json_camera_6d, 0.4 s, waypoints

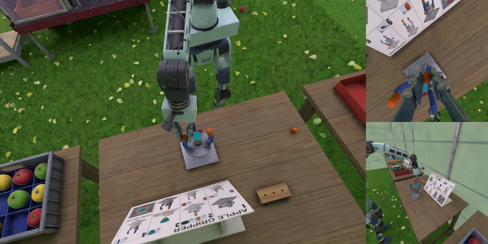R 7 53 712, 10 61 79, -98 -7 18, 19. Base. Camera 1725, -12 -49 -86
{"arm": {"position": [0.007, 0.053, 0.712], "rotation": [-0.161, 0.789, -0.594, -0.982, -0.067, 0.177], "gripper": 0.019}, "base": [0.000, 0.000, 0.000]}

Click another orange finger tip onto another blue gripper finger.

{"arm": {"position": [0.007, 0.055, 0.715], "rotation": [-0.159, 0.789, -0.593, -0.983, -0.069, 0.172], "gripper": 0.000}, "base": [0.000, 0.000, 0.000]}
